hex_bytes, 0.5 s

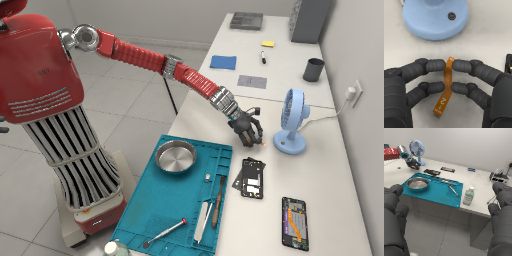R -515 391 376, 97 22 -6, -3 -15 -99, 126, tips 18 -74 147, 18 74 147, -18 74 147, -18 -74 147. L 243 687 641, 64 74 -18, -27 1 -96, 7, tips 18 12 131, 18 -11 131, -18 -12 131, -18 12 131. Camera 701, -2 69 72, 100 3 0

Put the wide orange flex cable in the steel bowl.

8008008008008008000008008008008008008008008008008008008008BA80B715800800800FFF8007C87E480084D7D780084D7DC8007B27DC
